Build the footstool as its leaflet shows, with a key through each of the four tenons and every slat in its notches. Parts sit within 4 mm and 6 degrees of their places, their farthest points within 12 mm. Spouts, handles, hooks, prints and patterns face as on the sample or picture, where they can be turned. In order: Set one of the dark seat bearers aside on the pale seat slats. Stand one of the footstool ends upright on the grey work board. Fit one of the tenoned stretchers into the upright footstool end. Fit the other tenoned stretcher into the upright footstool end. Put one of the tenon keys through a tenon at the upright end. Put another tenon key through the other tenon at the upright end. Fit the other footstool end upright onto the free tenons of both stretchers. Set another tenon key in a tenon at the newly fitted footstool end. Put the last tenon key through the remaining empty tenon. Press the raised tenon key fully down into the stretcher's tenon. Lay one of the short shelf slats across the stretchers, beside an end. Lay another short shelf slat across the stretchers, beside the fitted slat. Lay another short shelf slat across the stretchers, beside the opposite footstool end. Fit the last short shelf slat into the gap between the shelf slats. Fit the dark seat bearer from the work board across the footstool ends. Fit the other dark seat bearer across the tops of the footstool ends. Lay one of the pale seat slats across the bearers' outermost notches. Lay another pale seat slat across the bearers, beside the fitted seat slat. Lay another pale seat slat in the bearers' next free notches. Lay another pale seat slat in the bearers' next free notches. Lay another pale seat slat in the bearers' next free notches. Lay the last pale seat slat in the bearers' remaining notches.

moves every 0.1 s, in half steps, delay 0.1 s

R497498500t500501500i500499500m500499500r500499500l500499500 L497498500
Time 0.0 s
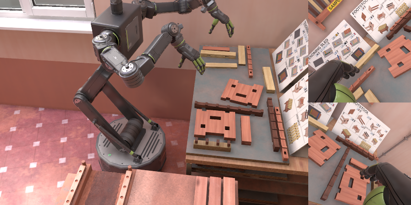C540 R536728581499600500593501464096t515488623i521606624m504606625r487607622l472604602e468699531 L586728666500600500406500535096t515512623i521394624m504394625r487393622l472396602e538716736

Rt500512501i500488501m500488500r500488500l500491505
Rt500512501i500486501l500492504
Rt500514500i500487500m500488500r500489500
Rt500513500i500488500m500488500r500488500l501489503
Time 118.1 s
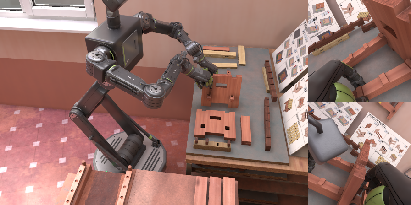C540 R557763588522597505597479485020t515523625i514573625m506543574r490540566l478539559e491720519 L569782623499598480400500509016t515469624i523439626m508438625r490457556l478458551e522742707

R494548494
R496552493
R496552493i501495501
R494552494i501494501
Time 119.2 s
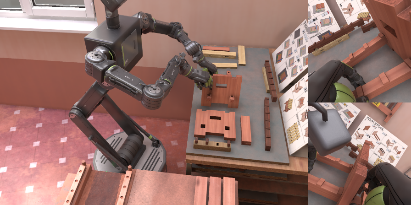C540 R556764588526596504596475485021t515523625i515574626m506543574r490540566l478539559e490721518 L569782623499598480400500509016t516469624i523438626m508438625r490457556l478458551e522742707

R497528497501500510500i502489499
R496518498501500507500i502489499
R496506498i501489498
R494492497501500504500 Lt509461480m497519490
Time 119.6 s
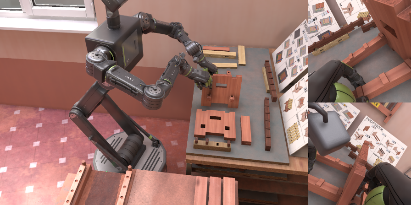C540 R557763588527596504595474485020t515523625i516571626m506543574r490540566l478539559e490721518 L569782623498598480400500509016t515469624i523439626m508438625r490457556l478458551e522742707

R494482494
R495474489i500496499e499480493
R493474484i499506501 Lm501518491
R495482483i499508501
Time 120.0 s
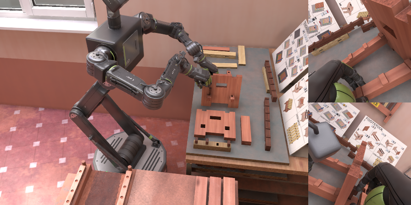C540 R556761587525597505596476485015t515523625i516562624m506543574r490540566l478539559e490718517 L570782623498598480400500509016t514469624i523439626m503438625r490457556l478458551e522742708

R496490487i499507501
hold
R497496497
hold
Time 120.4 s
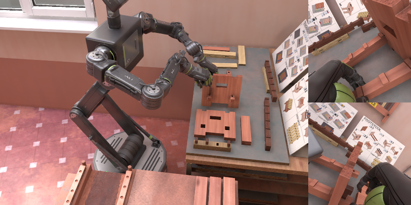C540 R556758584525597505596476485019t515523625i516570626m506543574r490540566l478539559e489717515 L569782623498598480400500509016t515469624i523439626m505438625r490457556l478458551e522742708

L499496499500498500500
hold
R499502501
R501504504500500503500 Lt508461480
R504508510500500506500
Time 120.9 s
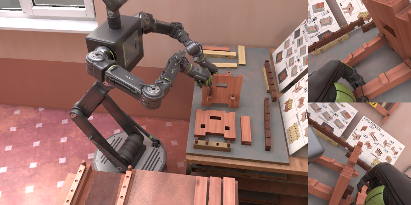C540 R556759585525597505596476485019t515523625i516570626m506543574r490540566l478539559e489717515 L570782622498598480400500508016t515469624i523439626m505438625r490457556l478458551e522742707

R505510514500500506500
R504514513501500504500
R501514507500500503500
R498512504
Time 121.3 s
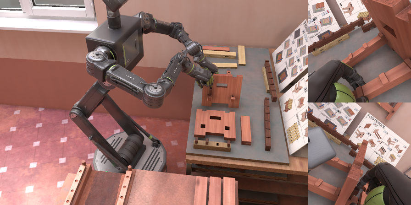C540 R557762587521598505597480485019t515523625i516570626m506543574r490540566l478539559e491718518 L570782623498598480400500508016t515469624i523439626m505438625r490457556l478458551e522742707

R497510500
R497512497
R496518496501500501500
R494526497
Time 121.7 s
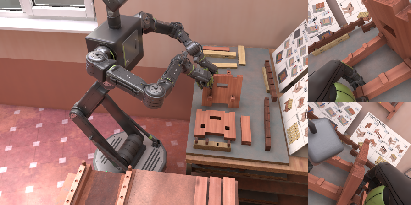C540 R558763588522598505597479485019t515523625i515571625m506543574r490540566l478539559e491719518 L569782622499598480400500508016t515469624i523439626m505438625r490457556l478458551e522742707

R496532496
R494540494i500498500e497512500
R494546494 Lt507461481
R493552493
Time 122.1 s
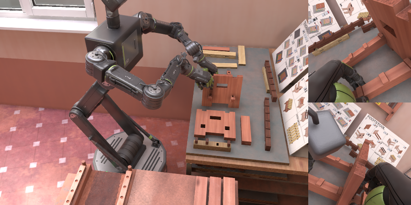C540 R557764587525597505596476485020t515523625i515574625m506543574r490540566l478539559e490720518 L569782622499598480400500508016t516469624i523439626m505438625r490457556l478458551e522742707

R493558493i501495500
R496562493
R504502499501500501500t500498500i501494501 L504502499
hold
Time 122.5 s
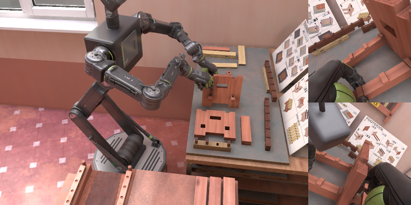C540 R557764587528596505595473485022t515523625i514576625m506543574r490540566l478539559e490721518 L569781622499598480400501508016t516469624i523438626m505438625r490457556l478458551e522742707

R509502497501500504500i501494500
R497504497i500499500
Ri500501500
Lt506461481
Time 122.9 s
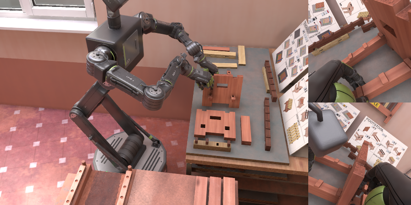C540 R558764587527596505595474485021t515521625i515572626m506543574r490540566l478539559e490721518 L570782622498598480400500508016t515469624i523439626m505438625r490457556l478458551e522743707

R496508498 L499496499
R496510498501500504500
R494518497501500507500
R494524497500502508500
R492532497501502510500
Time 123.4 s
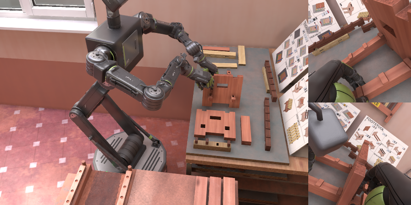C540 R558764587527596505596474485022t515521625i515574625m506543574r490540566l478539559e490721518 L569782622498598480400500508016t515469624i523438626m505438625r490457556l478458551e522742707

R492540497500500511500
R493546496500500514500i501495500
R494552497501500516500e501510507
R494556497i502492500
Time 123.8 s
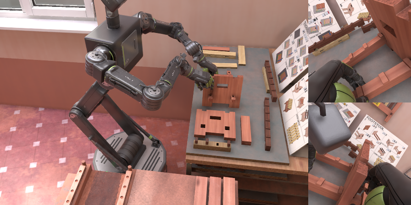C540 R557764587526596505596475485024t515521625i514577625m506543574r490540566l478539559e490722518 L569781622499598480400500508016t515469624i523438626m505438625r490457556l478458551e522742707

R496556496501500518500i502490501
R494554494i502486500
Ri502485500
Ri502486500
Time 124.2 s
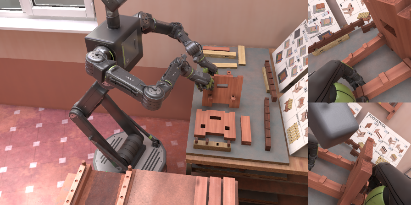C540 R558767588524597505596477485025t515521625i515579625m506543574r490540566l478539559e490722518 L569781622499598480400500508016t515469624i523438626m505438625r490457556l478458551e522742707

Ri501485499
Ri500485499 Lt504461481m500517492
Ri500485498
R489532494
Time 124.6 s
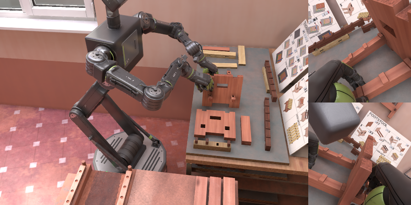C540 R558768588523597505596478485024t515521625i516576626m506543574r490540566l478539559e490722518 L569782622499598480400500508016t515469624i523439626m505438625r490457556l478458551e522742707

R487536493i501485498
R485540493i501485498
R482544490
R480546491
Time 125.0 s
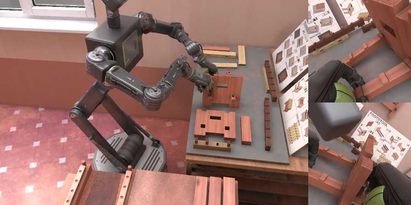C540 R557769587523597506596478485023t515521625i515575626m506543574r490540566l478539559e490723518 L569782622499598480400500508016t515469624i523439626m505438625r490457556l478458551e522742707

R479548490500502511500i501483497
R480548491i501481497
R483544491
Ri501477496
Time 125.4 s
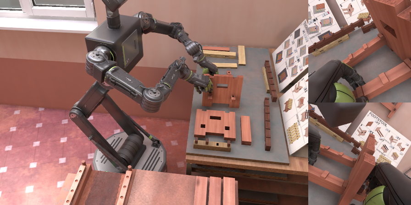C540 R556770587524597506596477485025t515521625i516579626m506543574r490540566l478539559e489724517 L569781622499598480400501508016t515469624i523438626m505438625r490457556l478458551e523742707

Ri501476496
Ri501475496
Ri501475495
Ri502474495
R486538491i502473495
R486534491500502511500i502472494
R487524493i503471494
R489514494500502508500i503471493 L500500500
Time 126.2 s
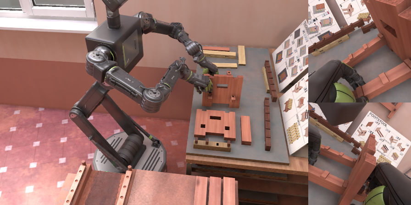C540 R556770587525597506596476486024t515521625i515577626m506543574r490540566l478539559e488724517 L570781622499598480400500508016t515469624i523439626m505438625r490457556l478458551e523743707

R489500494500502506500i503471493 L499500499499500501500
R486484494i503473493
R489468491501502504500i502480494e503476494 L497496500
R492452489i501491497e502468490
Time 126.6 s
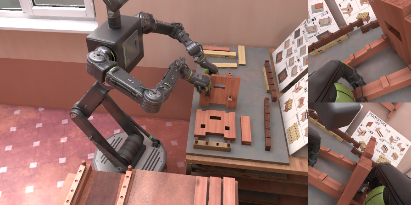C540 R556769586523597506596478486015t515521625i516558623m506543574r490540566l478539559e488724516 L570782621498598479400500509016t511469624i523440626m505436625r490457556l478458551e522743707

R495450483i498512504e497468486 L500496497497500500500i498518492m500520491
R496458479i497521506
R496470482i498520504
R496482487 L499496496497500500500t511461481
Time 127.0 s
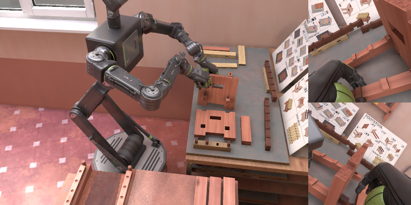C540 R555759583523597506596478485016t515521625i516561624m506544574r490540566l478539559e488717513 L570782621498598478400500509015t510469624i523440625m504436626r490457556l478458551e522743707

hold
Ri500502500 L499498499
hold
hold
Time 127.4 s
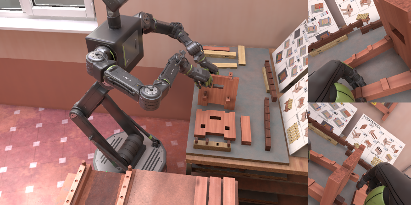C540 R555757582523597506596478485022t515521625i515572625m506544574r490540566l478539559e487716512 L570782621498597477400500509015t510469624i523440625m504436625r490457556l478458551e522743707

Lt512461481i497518492
hold
Rt500505499i500496500 Lt508473490i499512495m501513494
Lt502493499i500503499m501503499
Rt500504500 Lt500501500i500499500m500499500
Rt500505499i500495499 Lt500503500i500497500m499497500
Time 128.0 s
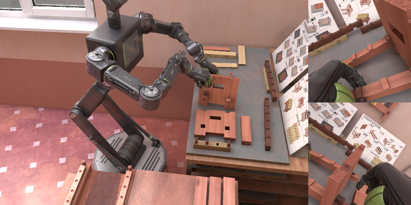C540 R555757582523597506596478485017t515524624i516570625m506543574r490540566l478539559e487716512 L570782621498597477400500509017t510470625i524440625m504436626r490457556l478458551e522742707

Rt500499500i499500500 Lt501506499i500493500m499494500r500501501l500500501
Rt500506499i500494499 Lt503510499i500489500m500489499r500503503l500502504
Rt500498501i500501501 Lt504507500m502494500r500503504l501503504
Rt501505499i501495499r500500499 Lt503503500m502499500r500501506l500501504
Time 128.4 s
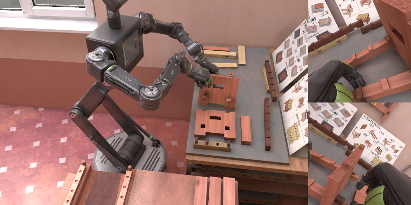C540 R555757582523597506596478485013t515527624i515567625m506543574r490540566l478539559e487716512 L570782621498597477400500509031t511477624i523432625m504429625r490458557l478459552e522742707

R499498496t500497501i500502501r500500501 Li500499500r500500504l501500502
R502498484i499502500r500500501 L497496500t501499500m501501500r500501503l501500502
R506498466501500501500 L497490500r500500502l500500502
R513498444504500504500 L497480500r500500502l500500502
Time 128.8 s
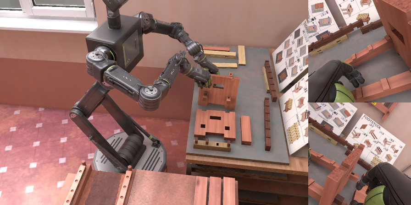C540 R555757580523597506596478485013t515527624i516567625m506543574r490540566l478539559e486716511 L570782621498597477400500509037t514480624i523427625m506427625r490460563l479460556e522742707

R519500421507500504500 L497474500r500500502l500500502
R523502406508498506500e454488452 L498468504r500500502
R525506399508498509500 L498464510
R526508397508500509500 L500464517l501500501
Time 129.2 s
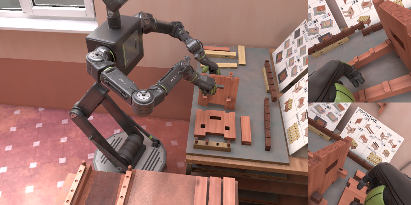C540 R559758565519598511597483485015t515526625i515568625m506544574r490540566l478539559e478715503 L570777622498597477400500509037t515479624i523428625m506427625r490460566l478461559e523741708

R528512399510500507500 L501466521
R528518399508500506500 L500474517
R525522399507500507500 L498484510
R525524399507498507500 L498492504
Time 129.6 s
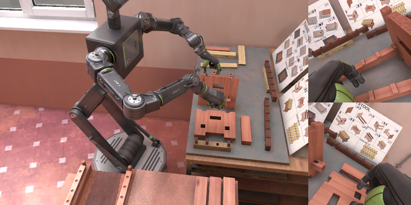C540 R566761543513598517598490484015t515526625i515568625m506544574r490540566l478539559e471714496 L570770625498597477400500509037t515479624i523428625m506427625r490460566l479461560e523737711

R526524400508498506500e496502498
R526526400508500506500
R523528406507500507500
R520532417507500507500
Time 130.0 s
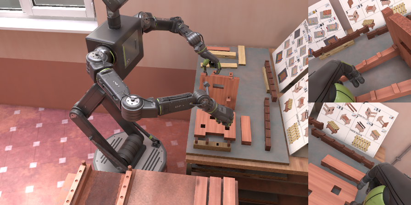C540 R572767521507597523599497484015t515526625i515568625m506544574r490540566l478539559e470715496 L571769626498597477400500509037t515479624i523428625m506427625r490460566l479461560e523736712

R517528434504498504500
R511522454503498503500
R505514473
hold
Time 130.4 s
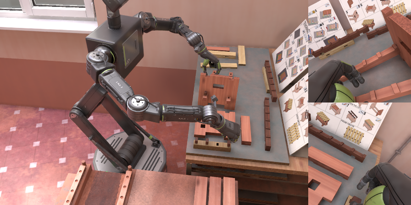C540 R576773506502596528599502485015t515526625i515568625m506544574r490540567l478539559e475719501 L571770626498597477400500509037t515479624i523428625m506427625r490460566l479461560e523736712

R499500499
hold
hold
hold
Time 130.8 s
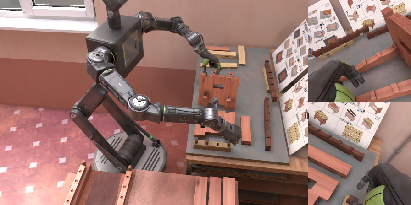C540 R576774505503596528599502485015t515526625i515568625m506544574r490540567l478539559e476720502 L571770626498597477400500509037t515479624i523428625m506427625r490460566l479461560e523736712

hold
R496498501
hold
R496498501
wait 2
